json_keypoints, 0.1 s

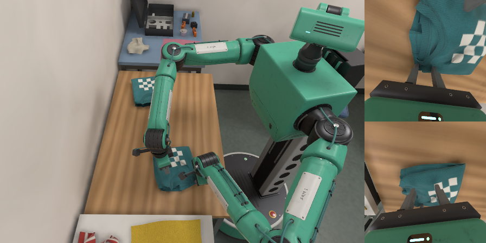R 576 60 78, -17 -1 -99, 5 -100 0, 51. L 447 111 22, 4 -26 -96, -1 -96 26, 33. Base. Camera 684 582 999, -20 -62 -76, -97 25 5
{"right": {"points": [596.0, 61.3, 196.6, 573.7, 95.4, 78.3, 577.5, 24.4, 78.4]}, "left": {"points": [442.7, 142.0, 137.4, 447.2, 84.8, 28.7, 447.5, 136.3, 14.7]}, "base": [0.0, 0.0, 0.000]}

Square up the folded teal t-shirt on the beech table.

{"right": {"points": [596.0, 61.1, 196.6, 573.7, 95.3, 78.3, 577.5, 24.3, 78.4]}, "left": {"points": [442.9, 144.1, 137.5, 447.4, 86.9, 28.8, 447.8, 138.3, 14.8]}}
